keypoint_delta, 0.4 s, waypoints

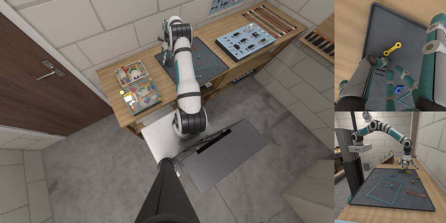R 8 764 839, 0 100 0, 100 0 -2, 22, tips 0 -19 147, 112 -36 130, 11 15 147, -11 15 147, -113 -37 129. Base. Camera 825, 0 93 36, 100 0 0

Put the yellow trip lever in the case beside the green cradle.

R482517517495500500504500500i502499498m500500500r500500500l500500500 B500500500
